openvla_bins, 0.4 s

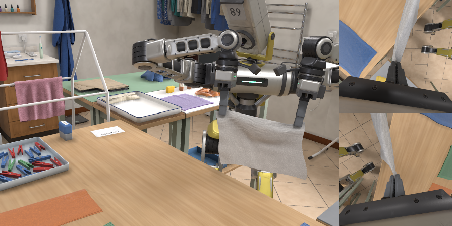R 162 -6 972, -7 99 16, -32 13 -94, 2. L 365 25 908, -17 97 20, 32 -14 94, 2. Base. Camera 549, 4 -95 -32

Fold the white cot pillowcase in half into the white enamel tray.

139 123 139 123 143 129 3 135 126 128 124 141 129 5 128 128 128
